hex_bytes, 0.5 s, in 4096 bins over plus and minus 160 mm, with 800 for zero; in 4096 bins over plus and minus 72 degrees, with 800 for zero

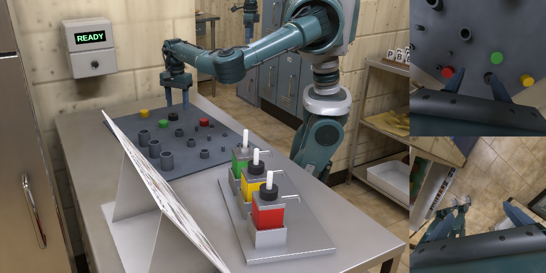R 208 387 1826, 0 100 0, 25 0 97, 110. L -112 505 1270, 0 100 0, -88 0 47, 58. Base. Camera 1475, -1 45 89, 100 2 0

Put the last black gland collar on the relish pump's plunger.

800800800800800800000634A138ED8018006A678A800800800
